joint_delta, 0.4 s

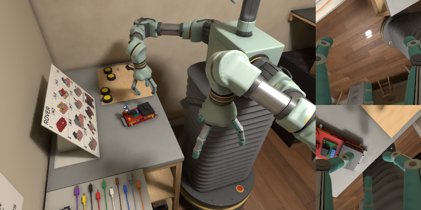R joints 87 38 -85 115 -125 120 27, 410 -157 119, -14 -2 -99, -98 -16 14, 66, tips 0 -41 147, 35 20 147, -36 20 147. L joints 133 72 -100 120 -117 142 -93, 332 369 313, 0 0 -100, 0 -100 0, 142, tips 0 82 147, 71 -41 147, -71 -41 147. Torso joints 326. Base. Camera 596 734 825, -20 -72 -67, -96 29 -2

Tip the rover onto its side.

R487506497511495492508501t500500500i499500500m500500500 L500500500501500500501500 B500500500
